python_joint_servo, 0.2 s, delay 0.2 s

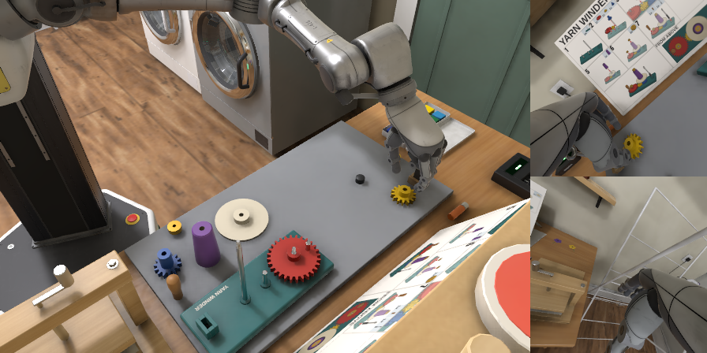R joints 100 43 -64 103 -108 94 -100, 562 7 291, 0 0 -100, 100 0 0, 104, tips 9 -10 133, 25 112 135, 7 113 135, -11 113 131. L joints -12 80 12 88 67 -55 15, 479 794 72, -3 8 -100, -94 -33 0, 23, tips 14 -23 134, 16 -78 136, 7 -47 80, -11 -43 71. Torso joints 595. Camera 961 406 651, -68 17 -71, 27 96 -3
right.servo_j([1.747, 0.747, -1.122, 1.804, -1.881, 1.644, -1.745])
right.gripper.move(0.104)
right.move_thumb(0.009, -0.010, 0.133)
right.move_index(0.025, 0.112, 0.135)
right.move_middle(0.007, 0.113, 0.135)
right.move_ring(-0.011, 0.113, 0.131)
left.servo_j([-0.216, 1.393, 0.216, 1.541, 1.169, -0.955, 0.258])
left.gripper.move(0.023)
left.move_thumb(0.014, -0.023, 0.134)
left.move_index(0.016, -0.078, 0.136)
left.move_middle(0.007, -0.047, 0.080)
left.move_ring(-0.011, -0.043, 0.071)
torso.move(0.595)

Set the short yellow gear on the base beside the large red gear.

left.servo_j([-0.211, 1.389, 0.205, 1.533, 1.155, -0.949, 0.262])
left.move_ring(-0.011, -0.044, 0.071)
